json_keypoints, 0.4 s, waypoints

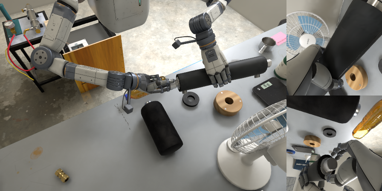R 432 1 213, 35 93 10, -28 21 -94, 48, tips 15 14 124, 24 79 126, 6 74 125, -10 41 59, -22 40 53. L 494 173 215, 18 44 -88, -92 40 1, 52, tips 14 -12 125, 22 -80 126, 4 -78 127, -12 -81 123, -28 -89 109. Camera 784 -311 815, -49 27 -83, 48 88 0
{"right": {"points": [390.1, -110.3, 201.2, 442.1, -5.6, 244.6, 422.8, 8.3, 181.2], "thumb": [15.1, 13.7, 124.3], "index": [24.1, 79.1, 125.6], "middle": [5.6, 73.7, 125.0], "ring": [-10.0, 41.4, 58.8], "little": [-22.0, 40.3, 53.2]}, "left": {"points": [472.4, 120.7, 321.0, 460.8, 187.3, 215.5, 526.7, 158.6, 214.6], "thumb": [14.0, -12.1, 124.6], "index": [21.6, -80.3, 125.9], "middle": [4.0, -77.6, 126.8], "ring": [-12.2, -80.6, 122.5], "little": [-27.9, -89.0, 109.3]}}

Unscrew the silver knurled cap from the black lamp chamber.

{"right": {"points": [389.6, -110.4, 201.4, 442.0, -6.0, 246.2, 421.9, 8.5, 179.9], "thumb": [15.1, 14.2, 124.2], "middle": [6.6, 79.7, 125.0], "ring": [-10.0, 40.6, 63.5], "little": [-21.4, 39.4, 58.1]}, "left": {"points": [471.8, 120.4, 323.4, 467.4, 184.1, 217.9, 519.3, 161.3, 217.3], "thumb": [10.3, -35.1, 120.8], "index": [21.9, -79.2, 126.0], "middle": [5.0, -58.3, 120.4], "ring": [-11.7, -77.4, 122.0], "little": [-27.8, -88.9, 109.6]}}
